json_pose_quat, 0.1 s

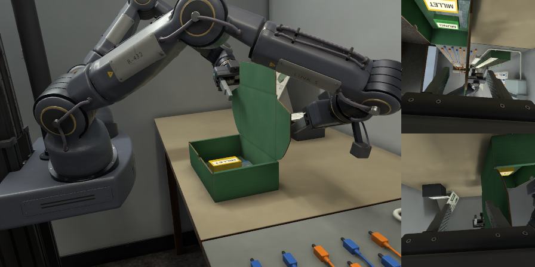R 576 -300 964, 0 87 -50, -100 0 0, 65. L 516 -41 1006, 0 -87 -50, 100 0 0, 69. Base. Camera 179 -904 1173, 22 93 -29, 97 -25 -8
{"right": {"position": [0.576, -0.300, 0.964], "rotation": [0.355, -0.611, 0.613, 0.354], "gripper": 0.065}, "left": {"position": [0.516, -0.041, 1.006], "rotation": [0.352, 0.612, 0.613, -0.355], "gripper": 0.069}, "base": [0.000, 0.000, 0.000]}

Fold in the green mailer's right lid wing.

{"right": {"position": [0.576, -0.301, 0.964]}, "left": {"rotation": [0.354, 0.614, 0.611, -0.353], "gripper": 0.029}}
